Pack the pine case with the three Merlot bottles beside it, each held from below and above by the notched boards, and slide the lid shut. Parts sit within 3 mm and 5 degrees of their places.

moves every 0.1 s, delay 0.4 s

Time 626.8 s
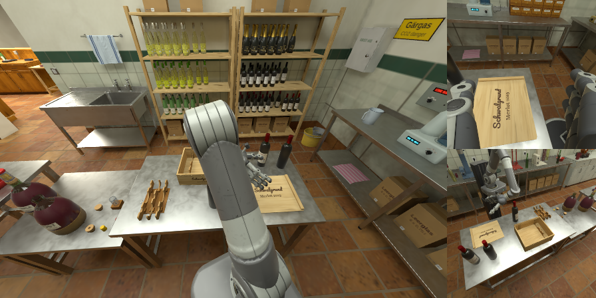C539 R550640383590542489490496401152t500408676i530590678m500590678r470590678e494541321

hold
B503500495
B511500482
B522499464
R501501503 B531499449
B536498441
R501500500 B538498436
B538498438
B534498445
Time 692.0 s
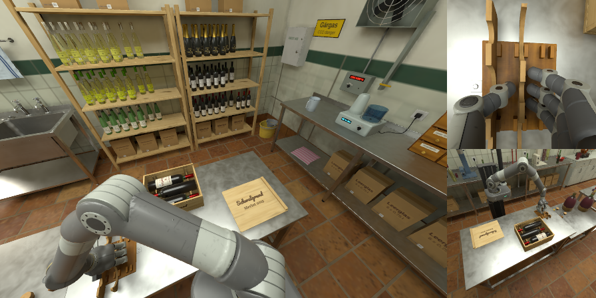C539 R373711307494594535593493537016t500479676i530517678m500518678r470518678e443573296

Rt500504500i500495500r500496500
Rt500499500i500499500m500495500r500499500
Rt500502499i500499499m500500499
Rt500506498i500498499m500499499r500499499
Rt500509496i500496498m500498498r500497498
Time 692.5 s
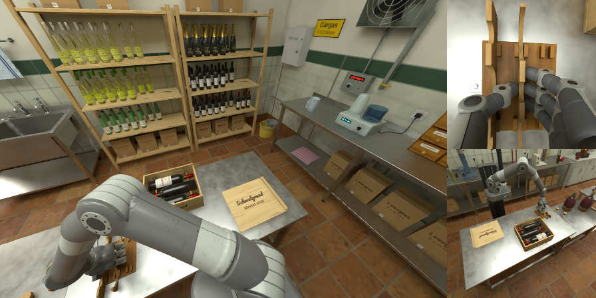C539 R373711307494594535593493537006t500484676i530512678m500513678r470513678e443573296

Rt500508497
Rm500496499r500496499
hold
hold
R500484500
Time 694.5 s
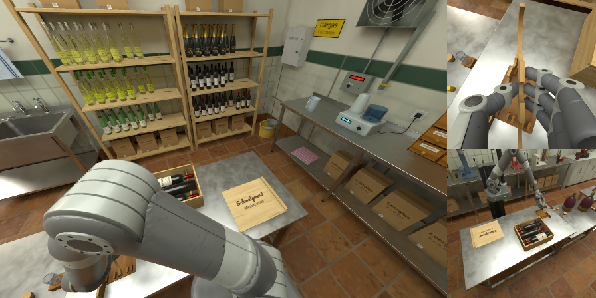C539 R376681309451576543571507570004t500485676i530511678m500512678r470512678e463546281

R518493509493476490500
R519493510494475489500
R519493510497476487500
R518494509501478486500
R517496507506479485500
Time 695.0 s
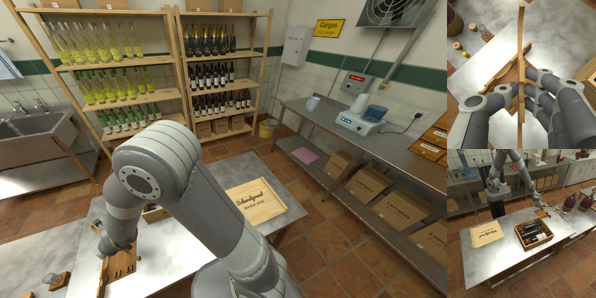C539 R386677312447584514538509592004t500485676i530511678m500512678r470512678e477538295

R517498507510480483500
R516499507513482483500
R515499507515483482500
R514499506516483481500
R513500505516485480500
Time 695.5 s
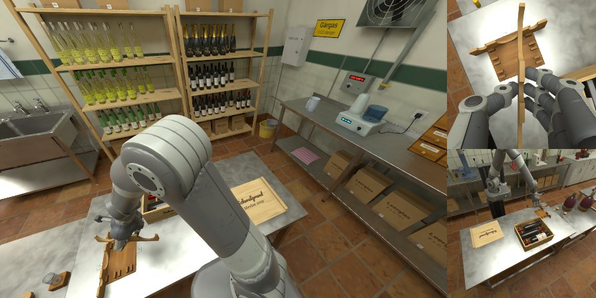C539 R398675316470595497499502600004t500485676i530511678m500512678r470512678e481536294

R512502505515487479500
R510503506514488477500
R508503506514490476500
R507504505514492475500
R507505504514493474500
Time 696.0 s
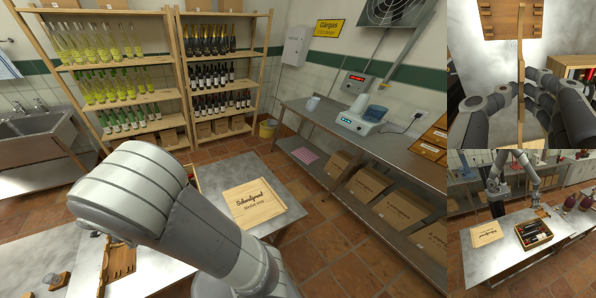C539 R408675320502598520466482592004t500485676i530511678m500512678r470512678e474538281

R507506504513493474500
R508507504513492474500
R509507505513493475500
R508506504512494476500
R507506503511494478500
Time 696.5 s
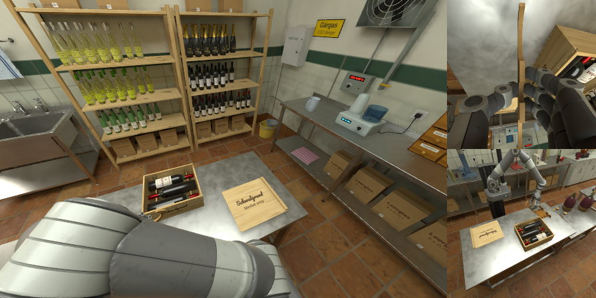C539 R414676325539579546443482580004t500485676i530511678m500512678r470512678e457552270

R507506503509494482500
R506505503507496486500
R503503501504498492500
R501501501
R501500500500500499500
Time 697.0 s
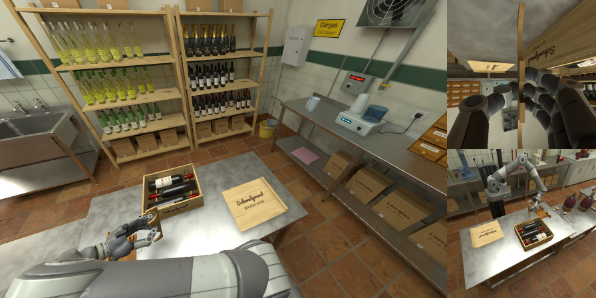C539 R420678328560544567428493569004t500485676i530511678m500512678r470512678e442574258

hold
hold
R500506500501499501500
R500513500503498501500
R500516500502498501500
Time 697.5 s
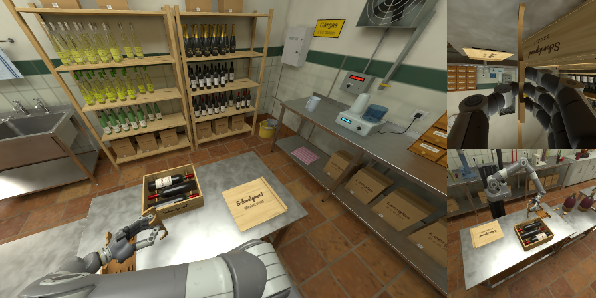C539 R421679329563534570426498567004t500485676i530511678m500512678r470512678e438582254

R500515499
R501511500
R501507500
R500503500
hold
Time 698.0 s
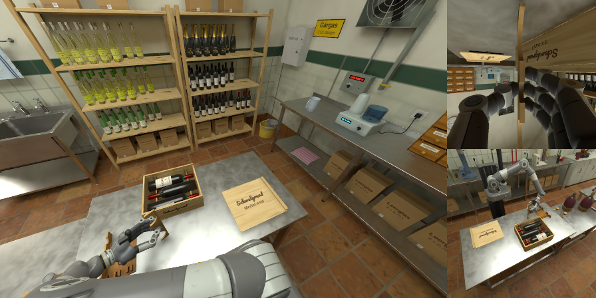C539 R421685329561533572425495566004t500485676i530511678m500512678r470512678e437586253

hold
Rt500505498i500497499
Rt500502500i500499500m500499500r500499500
Rt500499500i500501500m500501500r500501500
Rt500498500i500502500m500502500r500502500
R500501500t500497500i500504500m500504500r500504500
Rt500496500i500505500m500505500r500505500
Rt500493500i500508500m500508500r500508500
Ri500507500r500506500
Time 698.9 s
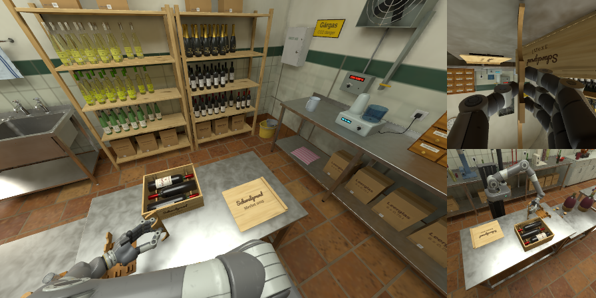C539 R421687329561533572425495565005t500484676i530512678m500512678r470513678e436587253

Rt500496500
hold
hold
hold
hold
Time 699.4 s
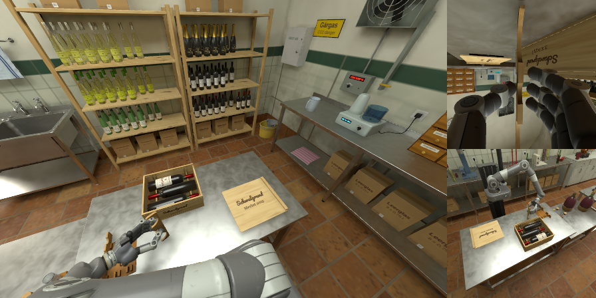C539 R421687329561533572425495565019t500478676i530520678m500520678r470521678e436588253

hold
hold
R501500501
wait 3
R500491500493500507500
R501483501485501514500
R503479503480501518500e531436520
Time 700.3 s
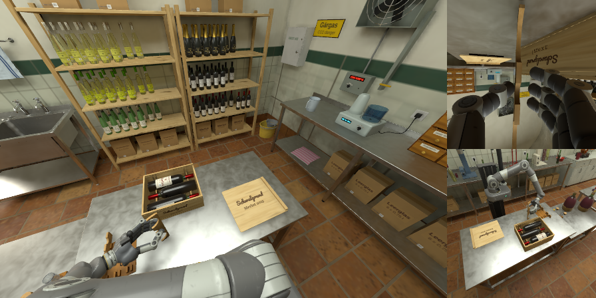C539 R421687329560533572425495565023t500476676i530522678m500522678r470522678e436587253

R503480504478501520500e538439513
R503482503477501522500e543443513
R504484503477500523500e546448517
R505487505477500524500e548452529
R505490505477501524500e549458541
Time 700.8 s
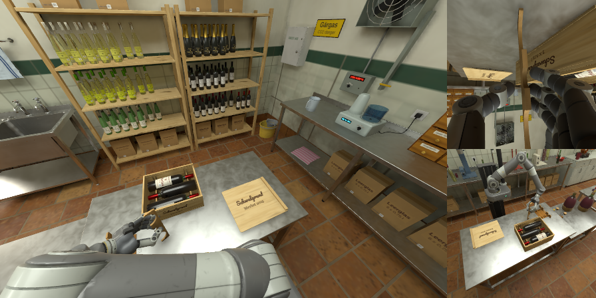C539 R421681329551561561426495567023t500476676i530522678m500522678r470522678e444569259

R505492505478500522500e544468538
R504494505480500521500e537478531
R504497503482500519500e529485528
R504499503483500517500e522491526
R504501504483500517500e516495526
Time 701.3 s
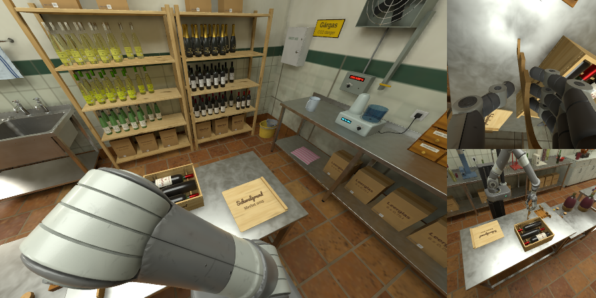C539 R423674330512597522430492571023t500476676i530522678m500522678r470522678e474538276

R503502504484500516500e510499526
R503503503485500515500e507502528
R503504502485499515500
R503505503484499516500
R503508503483500517500
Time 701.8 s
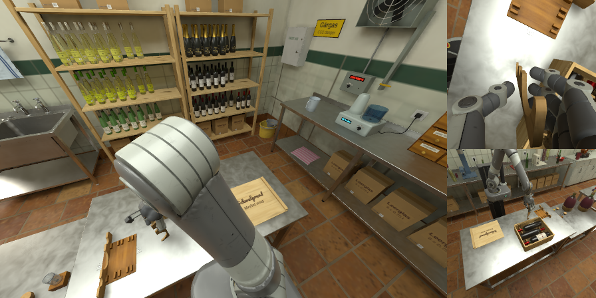C539 R424674332481598494432492573023t500476676i530522678m500522678r470522678e484534287

R503509502482500519500
R503512502480499521500
R503514503478499522500e494540566
R502516504478500522500
R502517503480500521500
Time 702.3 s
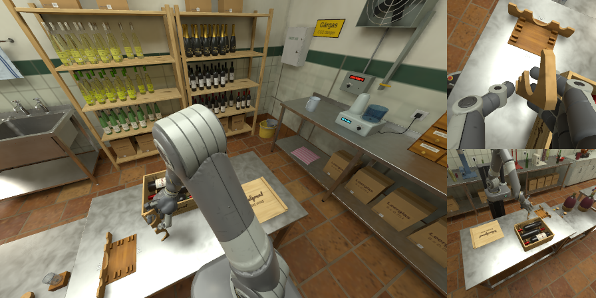C539 R425676333454583467435493575023t500476676i530522678m500522678r470522678e487537305

R502517501481500519500
R502516501483500517500
R501513501486500514500
R501507500492500508500
hold
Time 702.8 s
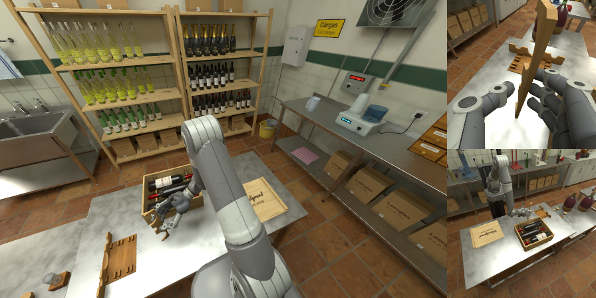C539 R426683334429543443436496577023t500476676i530522678m500522678r470522678e487557338

hold
hold
hold
Rt500502500i500498500m500498500r500498500
Rt500505500i500495500m500494500r500495500
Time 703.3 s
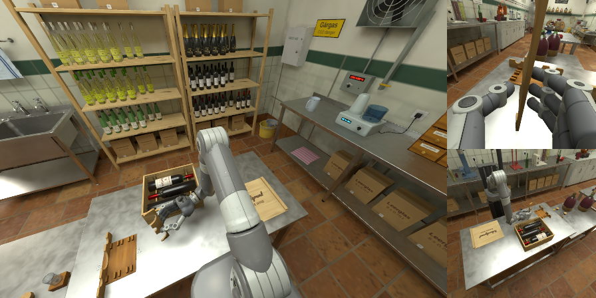C539 R426687334424521438436498577023t500476676i530522678m500522678r470522678e492577356

Rt500505500i500495500r500495500
Rt500505500i500495500m500494500r500494500
Rt500505500i500495500m500494500r500494500
Rt500505500i500495500m500494500r500494500
Rt500505500i500494500m500494500r500494500
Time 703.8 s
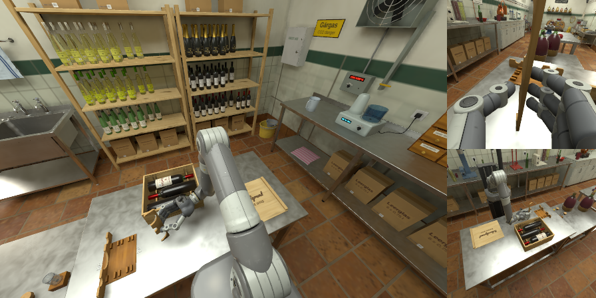C539 R426687334424521438436498577017t500478676i530519678m500519678r470519678e492577355

Rt500501500i500494500m500497500r500494500
Ri500498499m500499499r500499499
Rt500505498m500497499r500498499
Rt500509496i500499498m500496498r500498498
Rt500510496i500497499m500495498r500496498
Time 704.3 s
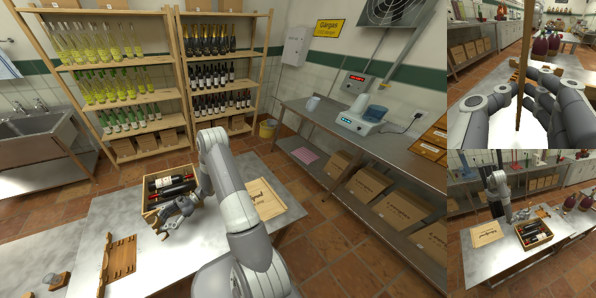C539 R426687334424521438436498577005t500483677i530512679m500512679r470511679e492577355

Ri500496499
hold
hold
R500481503504498500500
R500462505508496499500
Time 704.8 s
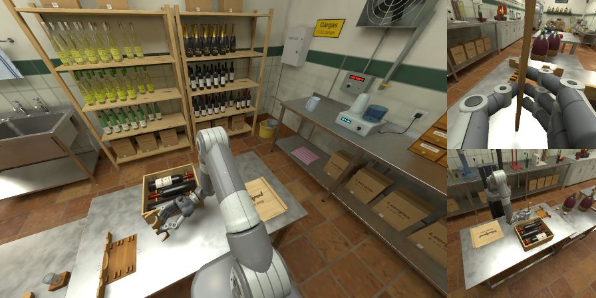C539 R426687334424521438436498577004t500484676i530512678m500511678r470511678e492577355

R499453507511494498500e502452466
R499453510514492498500e502454462
R497456514518490497500
R496459516521488496500
R494465517522487495500
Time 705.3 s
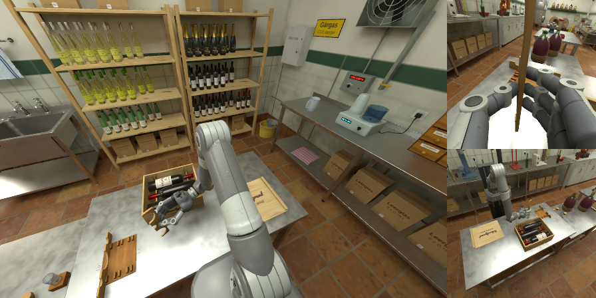C539 R426676336427527437433493574004t500484676i530512678m500511678r470511678e493568350

R491472518523487494500
R487482520524487494500
R484490522524487494500
R481498524524487494500
R479504526524487494500
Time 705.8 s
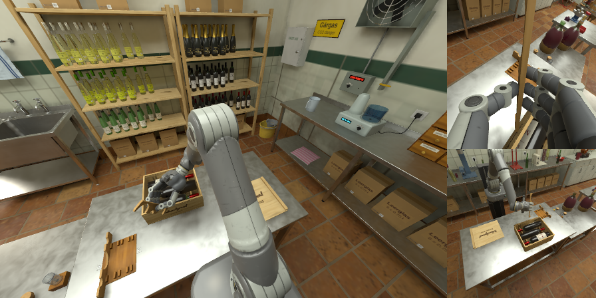C539 R424653345446560441417473548004t500484676i530512678m500511678r470511678e495543325

R477511528524487495500
R476515529524487496500
R477518529525487495500
R479520529525488495500e475508490
R480523528525488496500
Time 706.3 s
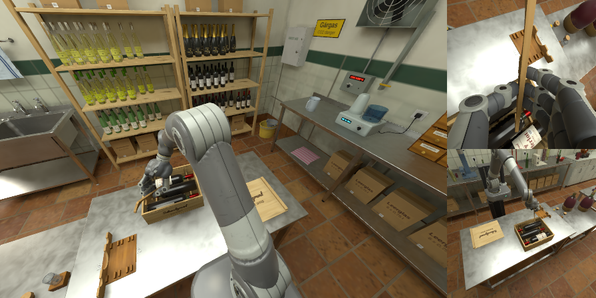C539 R415653358465585461406469515004t500484676i530512678m500511678r470511678e490541318

R481525528525488496500
R484525526523489496500
R486523523521490496500
R488520520518491497500
R491517517515493498500
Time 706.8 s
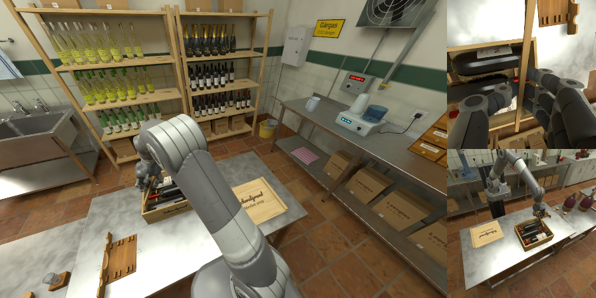C539 R403664375479598497405478478004t500484676i530512678m500511678r470511678e477546315

R496510510509496498500
R500505502
R501502500501500500500
hold
hold
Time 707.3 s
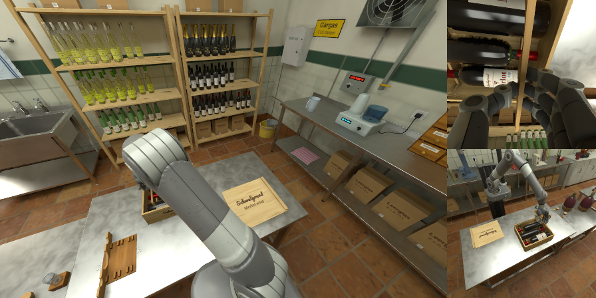C539 R396674387483595526409495458004t500484676i530512678m500511678r470511678e466552311

hold
hold
R498504498499502502500
R496509497498504503500
R497514498
R499516499499501501500
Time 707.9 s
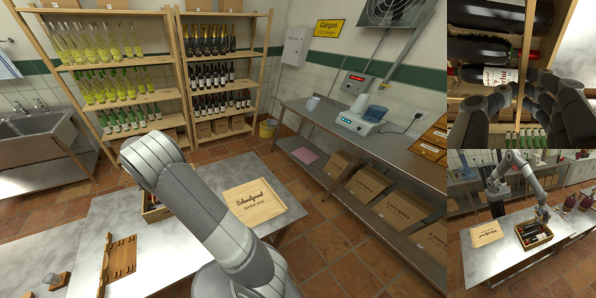C539 R396674388483595527410496458004t500484676i530512678m500511678r470511678e464553310

R500513498
R501509497i500495498r500497499
R502506496
R501503497499500499500
R501503499497500499500
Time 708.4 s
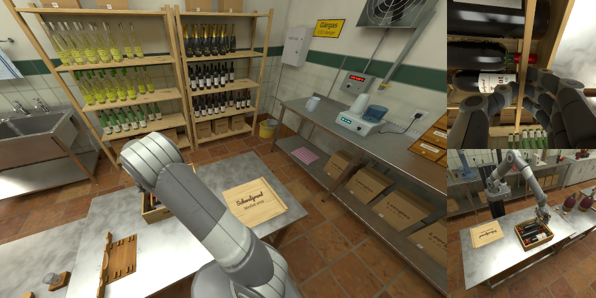C539 R394680387481595526408492461004t500484676i530512678m500511678r470511678e463555312

R500504500496500499500
R500505501496500499500
R499504500496500499500
R500505501496500498500
R500506501496500498500
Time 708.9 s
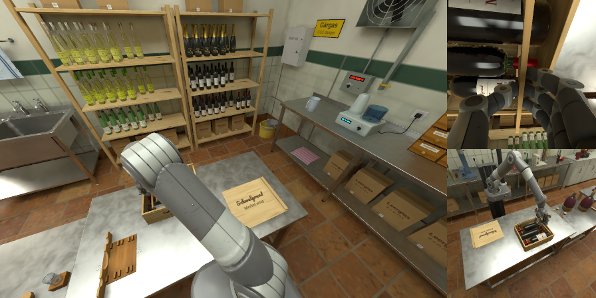C539 R395683386482595524408492461004t500484676i530512678m500511678r470511678e462557313

R500508501
R500510501499500500500
R501511500
R501512500499500502500
R501513500498500505500
